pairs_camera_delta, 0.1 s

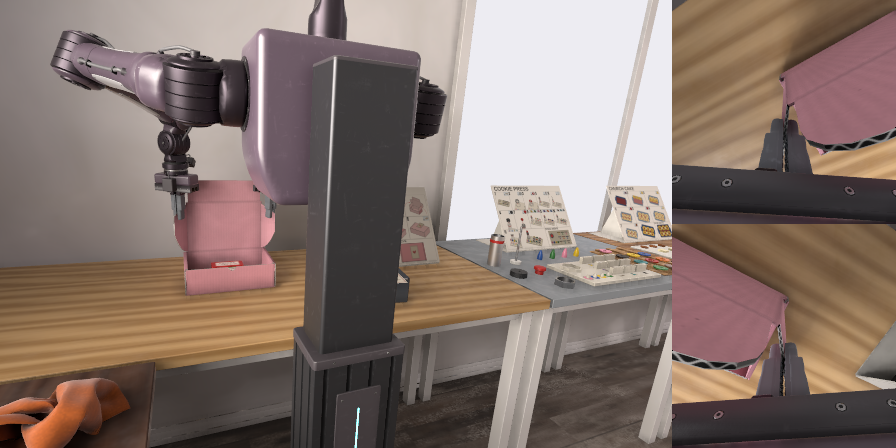R -208 -32 1222, -9 96 26, 59 -15 79, 2. L -456 -26 1125, -4 96 28, 98 10 -19, 2. Base. Camera 1261, 6 -97 -23

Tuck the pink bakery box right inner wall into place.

R: position x=-4 y=+3 z=-9 rotation rx=+1.0 ry=+8.2 rz=+2.4 grip=-2 | L: position x=+8 y=+4 z=-5 rotation rx=+2.0 ry=-8.2 rz=-2.0 grip=-2 | base forward=+0 left=+0 turn_left=+0.0
